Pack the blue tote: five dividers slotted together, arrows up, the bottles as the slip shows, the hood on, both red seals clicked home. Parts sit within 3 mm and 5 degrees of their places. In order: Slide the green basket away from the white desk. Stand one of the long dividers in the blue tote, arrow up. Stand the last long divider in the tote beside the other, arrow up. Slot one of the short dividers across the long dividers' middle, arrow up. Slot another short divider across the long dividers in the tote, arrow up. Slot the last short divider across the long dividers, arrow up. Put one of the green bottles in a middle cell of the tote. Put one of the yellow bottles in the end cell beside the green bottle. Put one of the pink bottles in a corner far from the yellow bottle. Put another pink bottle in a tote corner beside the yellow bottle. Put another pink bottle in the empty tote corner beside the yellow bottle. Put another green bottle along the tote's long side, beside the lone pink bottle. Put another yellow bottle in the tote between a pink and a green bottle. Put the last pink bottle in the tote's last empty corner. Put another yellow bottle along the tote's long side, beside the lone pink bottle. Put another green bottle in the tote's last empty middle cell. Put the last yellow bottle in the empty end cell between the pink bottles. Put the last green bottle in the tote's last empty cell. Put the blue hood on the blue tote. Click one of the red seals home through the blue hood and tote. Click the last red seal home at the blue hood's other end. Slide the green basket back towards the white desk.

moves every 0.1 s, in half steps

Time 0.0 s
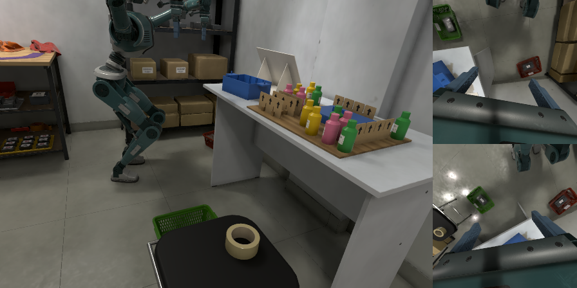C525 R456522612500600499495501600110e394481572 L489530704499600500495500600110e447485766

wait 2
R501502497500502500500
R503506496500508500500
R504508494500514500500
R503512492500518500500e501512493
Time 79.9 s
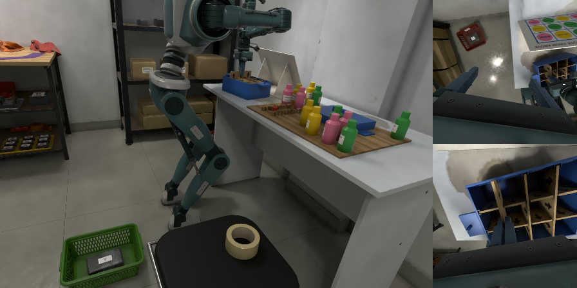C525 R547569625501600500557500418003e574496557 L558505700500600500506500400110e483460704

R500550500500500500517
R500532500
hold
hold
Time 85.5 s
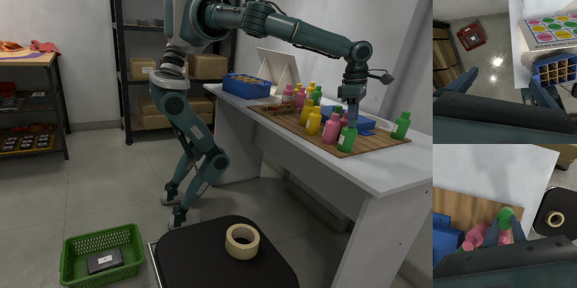C525 R613567438516598487438500422025e532497457 L558505700500600500506500400110e483460704

hold
R500466500
R502428499
R502390499499500498500
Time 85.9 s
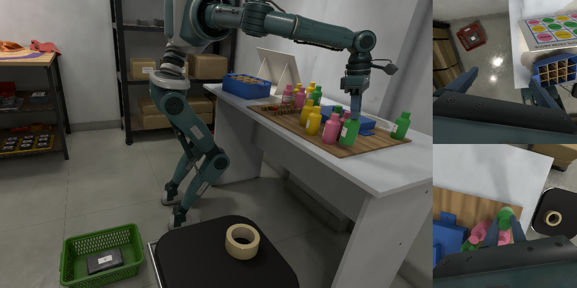C525 R613557438516598487438500422025e531496456 L558505700500600500506500400110e483460704

R499374503
R494372514500496500500
R488386533500490500500
R477426570498480501500
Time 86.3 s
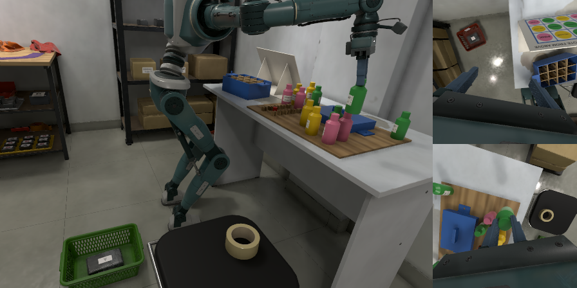C525 R612533443518598488441501419025e530495456 L558505700500600500506500400110e483460704

R466468605498472501500
R458494625501466502500
R458504627501464502500
R458506627501464502500e484510495 Le500500500
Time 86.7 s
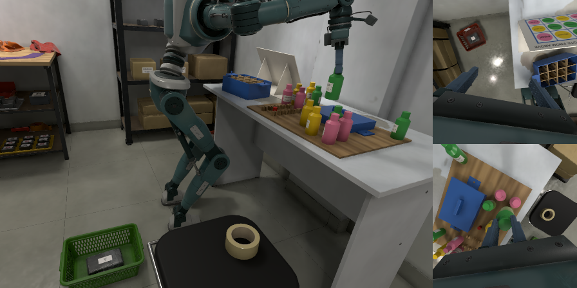C525 R603531468520598491462499407025e523496454 L558505700500600500506500400110e483460704

R457506630501466502500
R457504630503466501500
R457508630501464502500
R457508630501464502500
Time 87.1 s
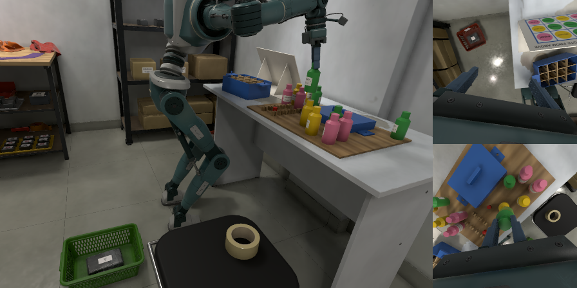C525 R595532494521598496487499401025e523496454 L558505700500600500506500400110e483460704

R457506630501464502500
R457506630503464501500
R456506628503464501500
R455506631501464502500
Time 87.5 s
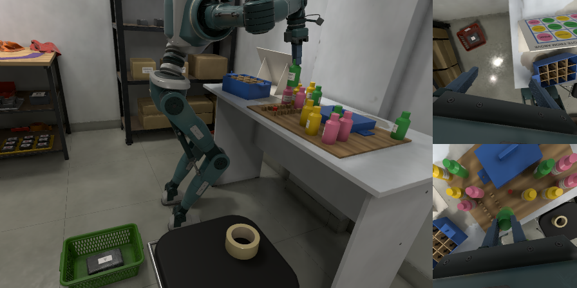C525 R586533521521598502512499401025e532494457 L558505700500600500506500400110e483460704

R457506630501464502500e577474541
R456506628501464502500
R455504627503464501500
R454506629503464501500
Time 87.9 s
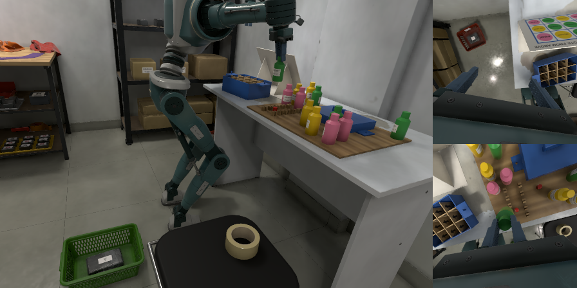C525 R576534547520598507537500407025e550489468 L558505700500600500506500400110e483460704

R456506628501466502500
R456506628501466502500e588474610
R456504628503464501500e576476618
R455504627502464499500e566478624
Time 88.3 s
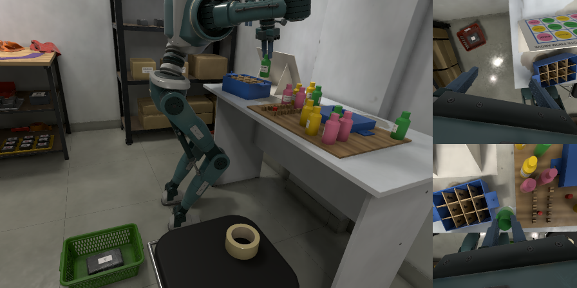C525 R567535574517598512559500419025e568483490 L558505700500600500506500400110e483460704

R455504627502464499500e554484632
R456504628501466502500e543490636
R456502628501466502500e529494636
R457504626503466501500e516498631
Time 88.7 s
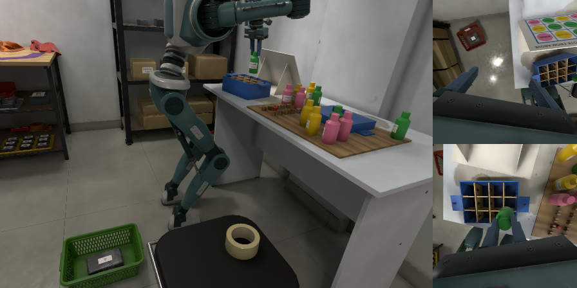C525 R559536597514598515575499434025e577481519 L558505700500600500506500400110e483461704

R458504620503466501500
R466502601502472499500
R474502576502478499500
R486500543
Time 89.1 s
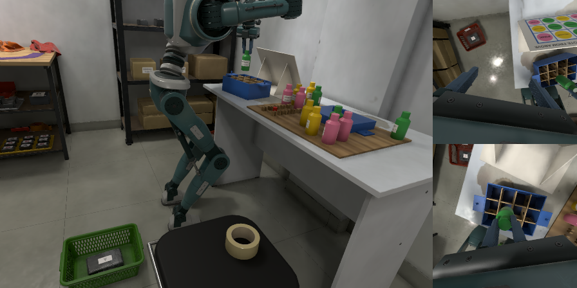C525 R551537619510598518588499452025e577481540 L558505700500600500506500400110e483460704

R497500515
hold
hold
hold
hold
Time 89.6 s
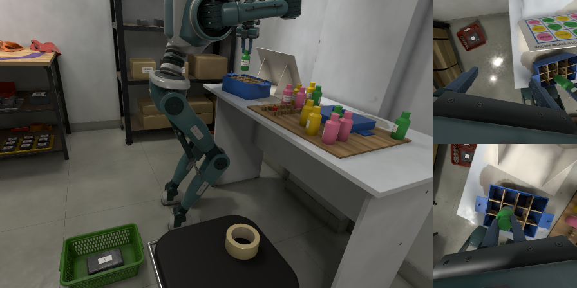C525 R551537620510598518588500452025e577482542 L558505700500600500506500400110e483460704

R502524499
R502548499498500501500
R500556500
R501546502
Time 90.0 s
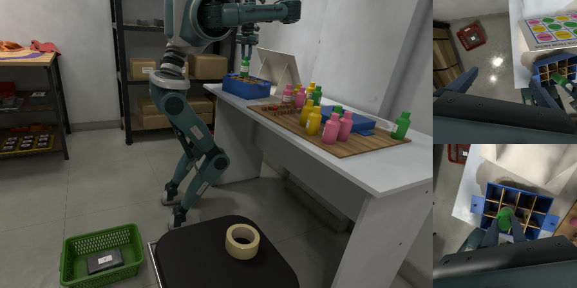C525 R551545620510598517588500452025e577486543 L558505700500600500506500400110e483460704

R500534500
R499526498
R498522501
R498524501
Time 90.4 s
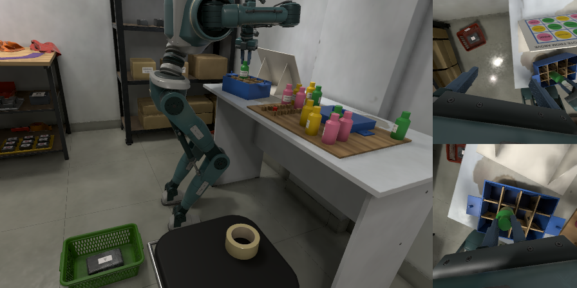C525 R551552620510598517588500452025e577489543 L558505700500600500506500400110e483460704

R500524500
R500526500
R500536500
R499550498
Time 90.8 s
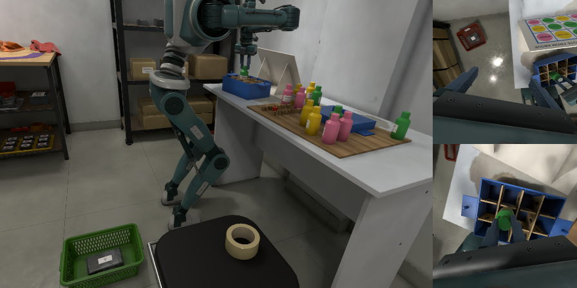C525 R551559620510598517588500452025e578493544 L558505700500600500506500400110e483460704

R500554500
R498552501500500500515
R500532500
hold
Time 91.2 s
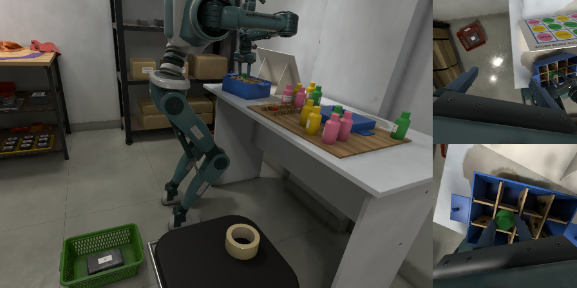C525 R551568620510598517588499452040e577498544 L558505700500600500506500400110e483460704

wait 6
R499500498
hold
hold
hold
R501468497
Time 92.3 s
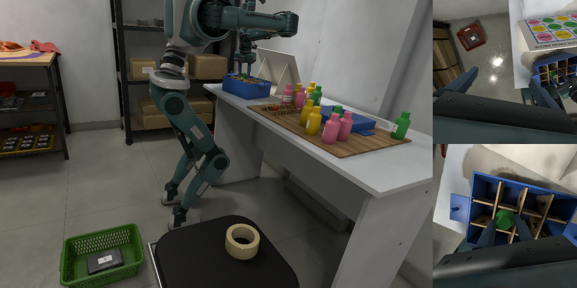C525 R551567619510598517588499452040e577498544 L558505700500600500506500400110e483460704

R503438489500504500500e502458486 Le498500501
R517436455498514501500
R532456418496526502504
R544478392495534503500
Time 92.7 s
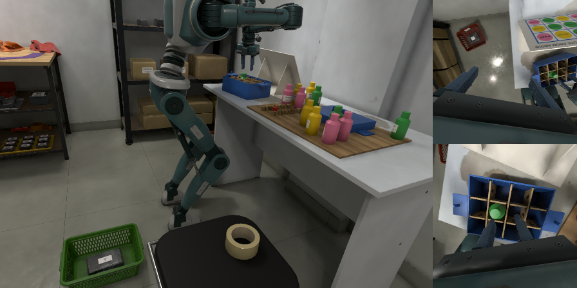C525 R555556610511598515583500444042e579491535 L558505700500600500506500400110e483460704

R544494385496536505500
R544500381496538505500e486494377
R544500381496538505500e475490378
R545500382495538503500
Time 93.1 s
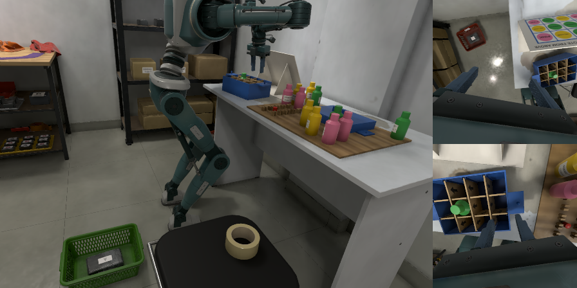C525 R564555586511599510565500424044e576489509 L558505700500600500506500400110e483461704

R545500382496538505500
R545500382496538505500
R545500382496538505500
R543500383496538505500
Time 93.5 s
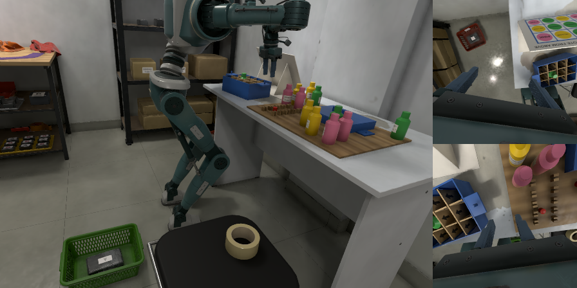C525 R572555565511599506544500410044e566491485 L558505700500600500506500400110e483461704

R543498383496538506500
R543498383498536505500
R543498383497536504500e427506436
R543500383497538504500e431506448
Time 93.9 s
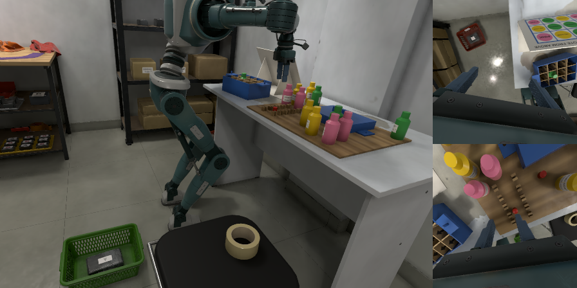C525 R582554537507600502515501401044e550493467 L558505700500600500506500400110e483460704

R543498383498538505500e436506459
R543498383498538505500
R544498385498538505500
R543500386500536504500
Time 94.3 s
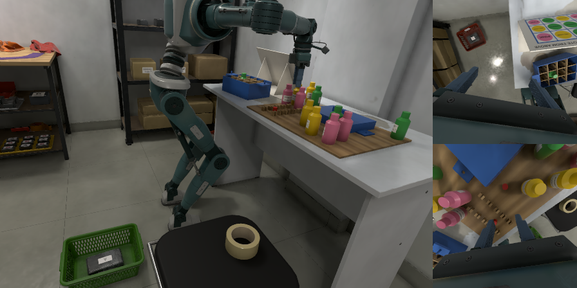C525 R591554513503600500488500401044e538495459 L558505700500600500506500400110e483460704

R539498392500534504500
R533498411500530504500
R524500434499522503500
R514500466500512500500
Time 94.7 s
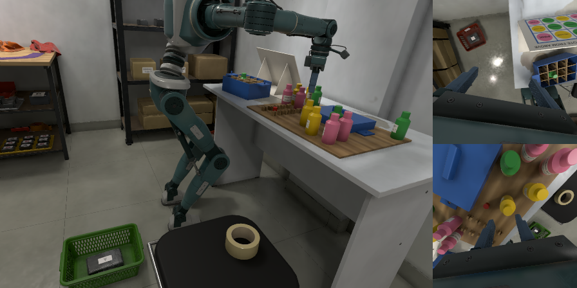C525 R598554494500600500467500406044e533495457 L558505700500600500506500400110e483460704

R505500488
hold
hold
hold
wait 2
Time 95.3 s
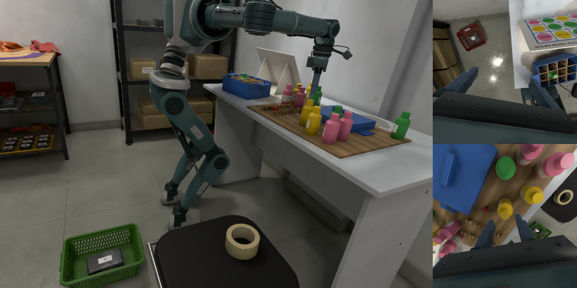C525 R599554492500600500465500406044e533495457 L558505700500600500506500400110e483460704

R501500502
hold
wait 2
R497526499500500500497
R496552500500500500497
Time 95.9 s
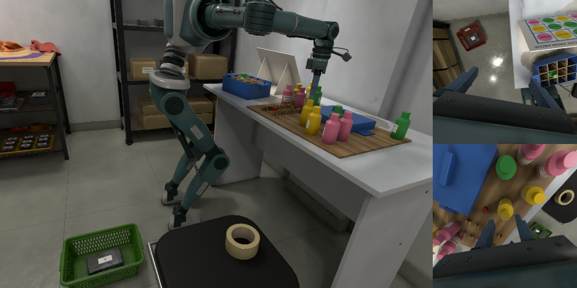C525 R599558492500600500465500406041e533496457 L558505700500600500506500400110e483460704

R496562500
R498554501500500500476
R500534500
R500514500
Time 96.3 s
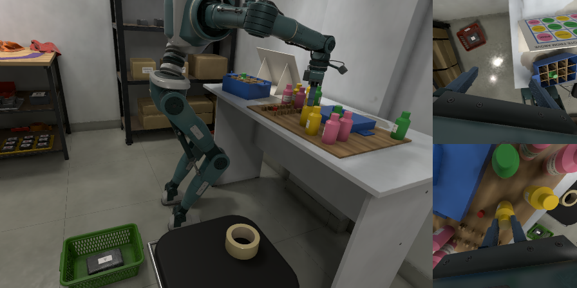C525 R599567492500600500465500406025e534496458 L558505700500600500506500400110e483460704

hold
hold
R500470500
R498432501
R498398505500498500500
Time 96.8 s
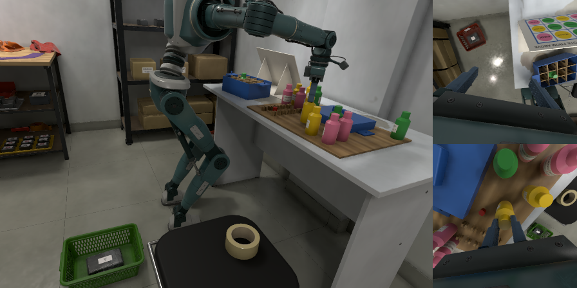C525 R599563492500600500465500406025e533496457 L558505700500600500506500400110e483460704

R494386514498494501500
R483394542498486501500
R472416573500478500500
R461450599500470500500
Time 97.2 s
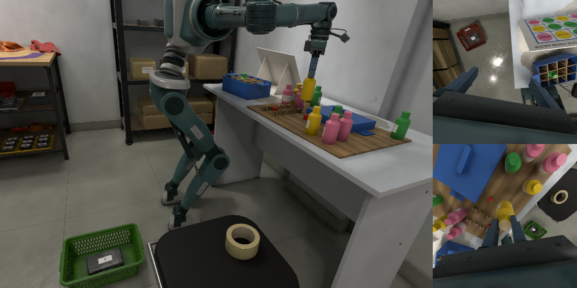C525 R595539501500600500474500403025e535494458 L558505700500600500506500400110e483460704

R456478610500464500500e537482519 Le500500500
R454494616501462502500
R454498616501462502500
R452502617501462502500
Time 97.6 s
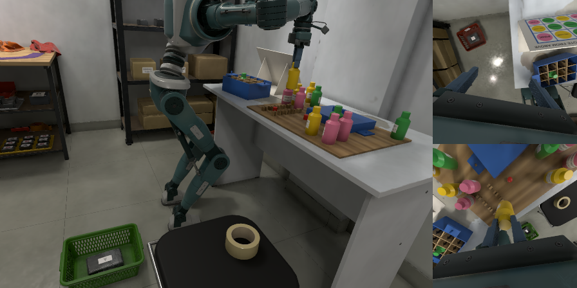C525 R586536524500600499500499400025e544491463 L558505700500600500506500400110e483460704

R453500619501464502500
R455500618503464501500e570474561
R455500618503462501500e571470573
R454500616502462499500e571472585
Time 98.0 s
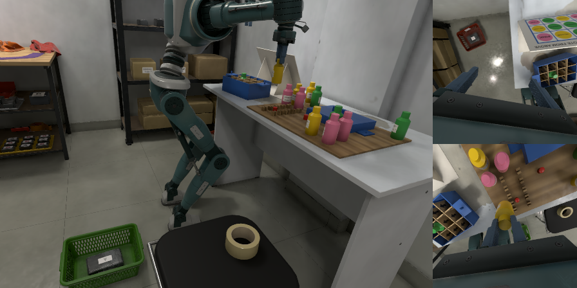C525 R576536549500600500527500404025e558486476 L558505700500600500506500400110e483460704

R452500617500464500500
R452500617501464502500
R453500619503462501500
R455500618503462501500
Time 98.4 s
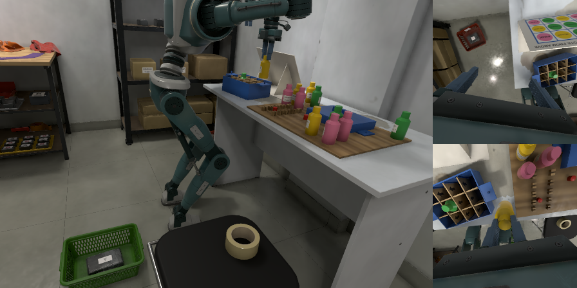C525 R567537570500600499549500413025e572482499 L558505700500600500506500400110e483460704

R454500616502464499500e535484626
R455500618502464499500e524484629
R455500618500462500500
R455498618501462502500
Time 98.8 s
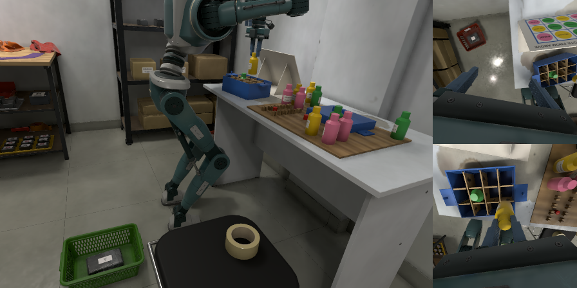C525 R556537597500600499573499431025e577479526 L558505700500600500506500400110e483461704

R454498616503464501500
R455500613503464501500
R457500610503466501500
R466500592502472499500
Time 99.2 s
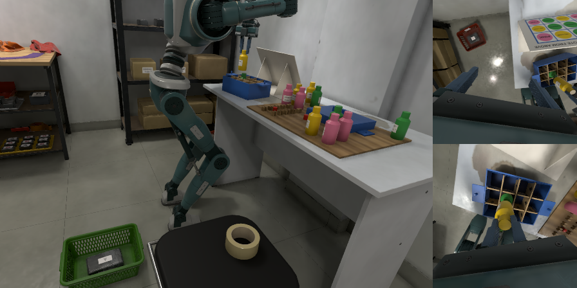C525 R546537621499600499588500453025e574480552 L558505700500600500506500400110e483460704

R477498568502478499500
R490498537502488499500
R497500513
R503500501
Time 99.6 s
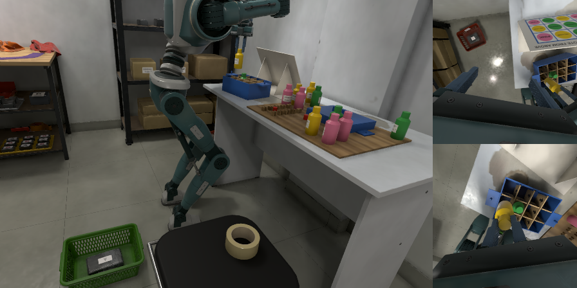C525 R543537630500600500592500462025e570480561 L558505700500600500506500400110e483461704

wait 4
R502498499
hold
hold
hold
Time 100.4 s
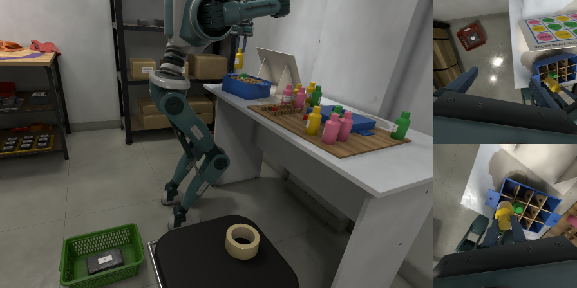C525 R543537630500600500592500462025e570480561 L558505700500600500506500400110e483461704

R500526500
R498550501
R497556499
R500544500
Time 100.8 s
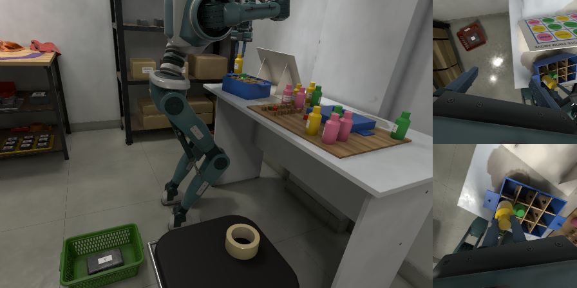C525 R543545630500600500592500462025e571484561 L558505700500600500506500400110e483461704

R500534500
R500528500
R497524499
R497524499
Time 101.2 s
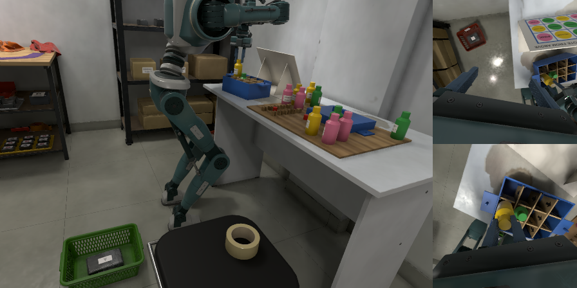C525 R543551630500600500592500462025e571488562 L558505700500600500506500400110e483461704

R500524500
R500526500
R500536500
R500548500
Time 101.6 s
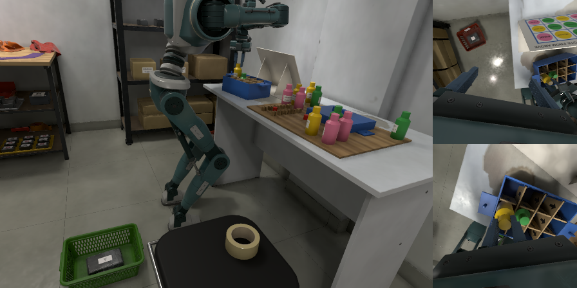C525 R543558630500600500592500462025e571491562 L558505700500600500506500400110e483461704

R500554500
R500552500502500499515
R500532500
R500512500
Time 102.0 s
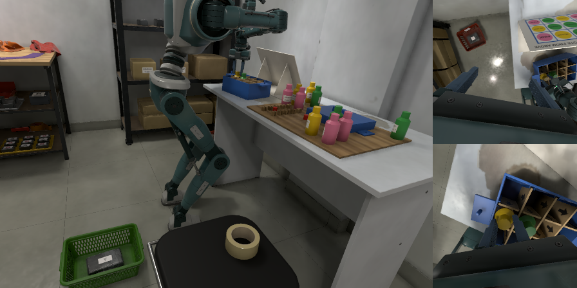C525 R543567630501600500593500462037e571496563 L558505700500600500506500400110e483461704

hold
hold
hold
R501464497
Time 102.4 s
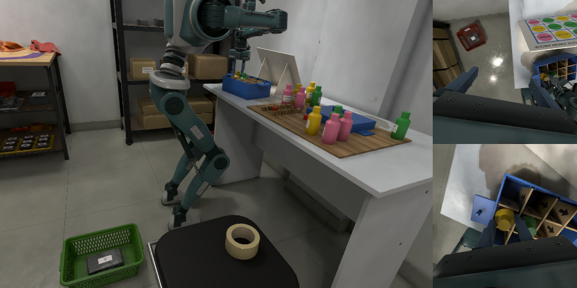C525 R543567630501600500592500462040e571496563 L558505700500600500506500400110e483461704

R506432486500504500500
R524434450499514498500
R541462409497526499504
R552482388498532501500
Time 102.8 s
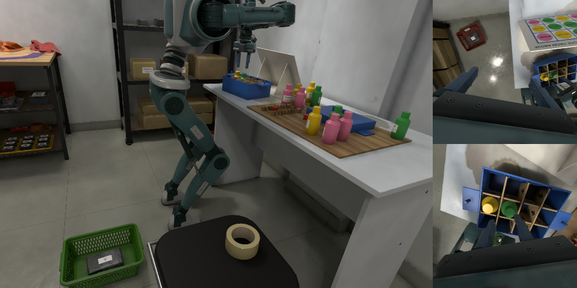C525 R549556617501600500587499450044e575489552 L558505700500600500506500400110e483461704

R556492381498534501500e525486373
R555498380498534501500e514486365
R555500380500536500500e501490362
R555502380500536500500e489496364
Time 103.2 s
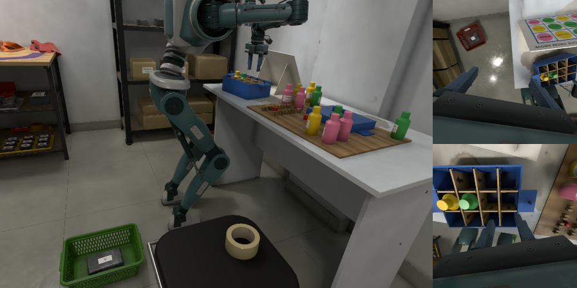C525 R560555592501600501572500430044e579487524 L558505700500600500506500400110e483461704

R556500377497534499500
R556500377497534499500
R557500379498534501500
R555500380498534501500
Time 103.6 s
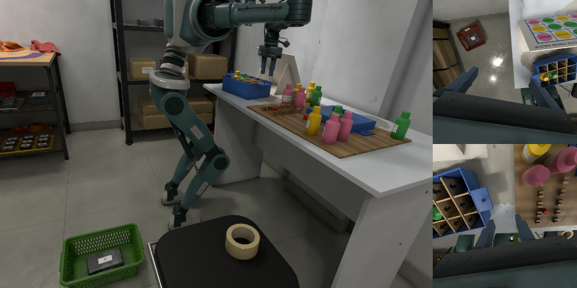C525 R572555567500600500552500415044e572487496 L558505700500600500506500400110e483461704

R555498380498534501500
R555498380497534499500e431506401
R555498380497534499500e429506415
R555498380499534498500e430512430
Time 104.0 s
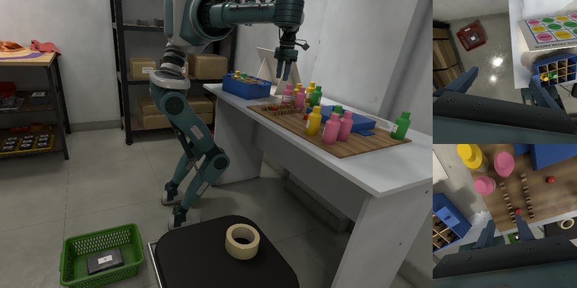C525 R584554542500600500530500404044e558489475 L558505700500600500506500400110e483460704

R555500380500534500500e434516442
R557498379498536501500e439510451
R555498380498536501500
R556498381499534498500
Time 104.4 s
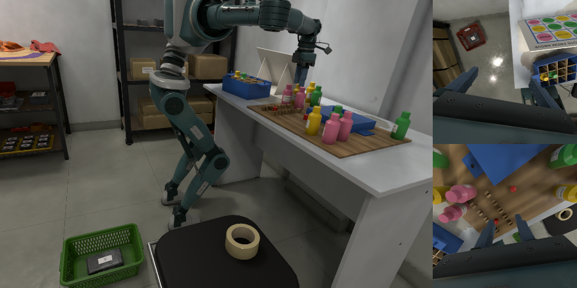C525 R595554516499600500504500400044e545492464 L558505700500600500506500400110e483461704

R556498381499534498500
R556498381499534498500
R555498380498534501500
R555498380498534501500
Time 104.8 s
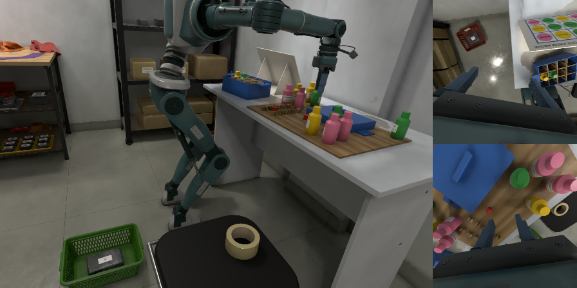C525 R607554491499600500479500402044e539494460 L558505700500600500506500400110e483461704

R556498381499534498500
R555500384499534498500
R553500389497532499500e531490520
R546498409497526499500
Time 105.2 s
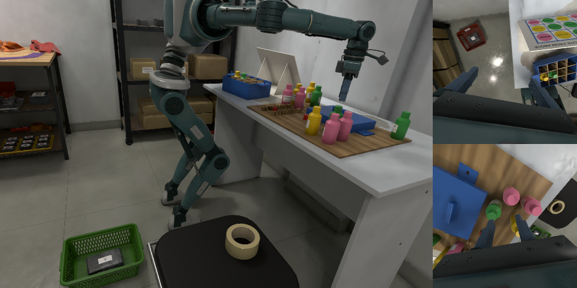C525 R617553467499600500457500410044e542493462 L558505700500600500506500400110e483460704

R535496433499520498500
R519500463
R510500488
hold
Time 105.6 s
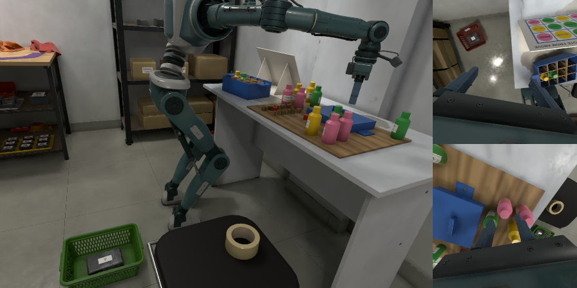C525 R621553460500600500451500413044e546493465 L558505700500600500506500400110e483460704

hold
hold
hold
R498530501500502500497
R496556502500502500497
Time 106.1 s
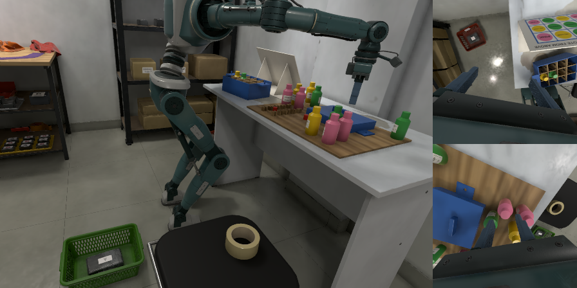C525 R621555460500600500451500413043e547493465 L558505700500600500506500400110e483460704

R496566502
R498556501500500500476
R500536500
R500514500
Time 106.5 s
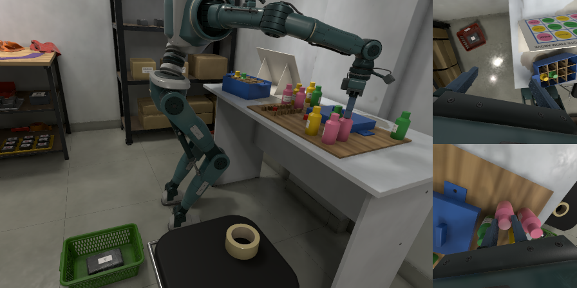C525 R620566460500600500450500413026e548496466 L558505700500600500506500400110e483460704

hold
hold
R500470500
R500434500
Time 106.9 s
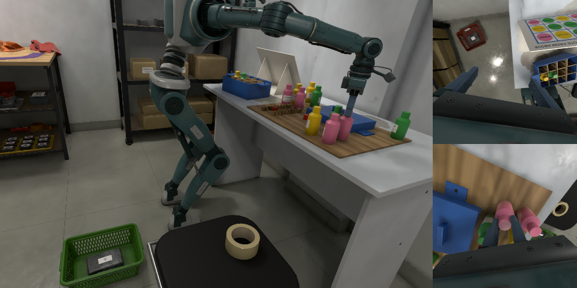C525 R620565460500600499450499413025e547495465 L558505700500600500506500400110e483460704

R499398503500498500490
R494382510500496500500
R486382530500490500500
R474396554500484500500
